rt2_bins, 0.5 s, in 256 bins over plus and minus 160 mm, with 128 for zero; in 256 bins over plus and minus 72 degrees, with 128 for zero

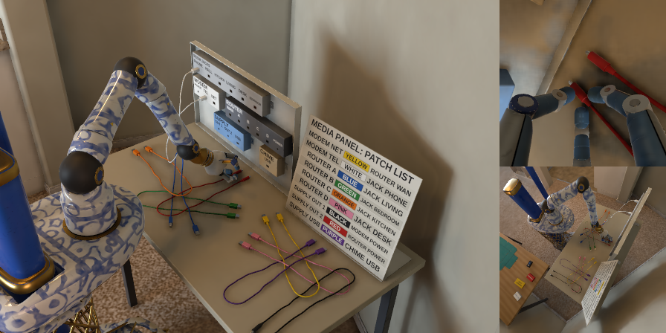R 638 -19 797, 69 -16 -71, -69 17 -71, 19, tips 0 -19 147, 15 7 146, -15 7 146. Base. Camera -569 -1078 2030, 62 50 -60, 63 -78 0

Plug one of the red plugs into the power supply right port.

0 128 128 128 128 128 128 255 128 128 128 124 125 123 130 127 125 128 128 128
